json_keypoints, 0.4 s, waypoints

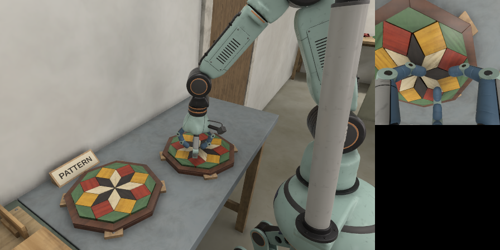R 300 197 39, 2 -1 -100, 26 96 0, 48, tips 0 -32 133, 27 16 133, -27 16 133. Base. Camera -164 699 525, 62 -61 -49, -69 -72 3
{"arm": {"points": [298.3, 198.3, 159.1, 291.4, 164.7, 39.3, 309.2, 229.9, 39.0], "thumb": [0.0, -32.3, 132.7], "index": [27.4, 15.9, 132.7], "middle": [-27.4, 15.6, 132.5]}, "base": [0.0, 0.0, 0.000]}

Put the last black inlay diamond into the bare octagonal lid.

{"arm": {"points": [298.4, 198.3, 168.3, 291.4, 164.7, 48.4, 309.3, 230.1, 48.2], "thumb": [0.0, -32.7, 132.7], "index": [27.2, 15.9, 132.6], "middle": [-27.2, 15.2, 133.0]}, "base": [0.0, 0.1, 0.000]}
